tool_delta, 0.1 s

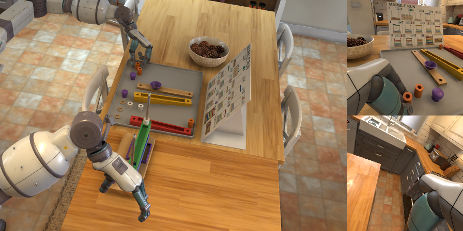R -12 1058 832, 0 100 0, 85 0 -52, 119, tips 21 -14 152, 30 130 154, 6 130 155. L -11 1320 1870, -9 82 -56, -99 -1 16, 8, tips 21 -37 154, 24 -75 156, 9 -55 93. Base. Camera 1345, 8 65 75, 99 -12 0

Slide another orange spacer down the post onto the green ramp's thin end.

R500500500500500500500t500500500 L500500500500500500492t501494498i501507497m500500497 B500500500
